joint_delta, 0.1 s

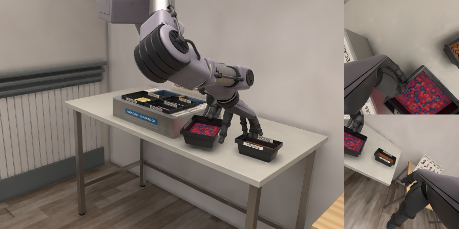R joints -38 54 127 -153 42 -157, 269 -281 1014, 0 0 -100, 97 25 0, 96, tips 15 -12 123, 26 105 124, 5 106 125, -16 106 122, -40 102 103. L joints 18 -4 67 2 -93 40, 436 195 903, -57 -45 -69, -54 -42 73, 6, tips 15 -35 124, 21 -56 124, 5 -56 125, -11 -50 120, -29 -53 109. Torso joints 670. Base. Camera -307 -1183 1427, 35 88 -31, 93 -36 4

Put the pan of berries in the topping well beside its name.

R500499499500500499500t500500500i500500500r500500500 L501503541510451499494t503467484i499514494m500510495r500500500l500501500 B500500500
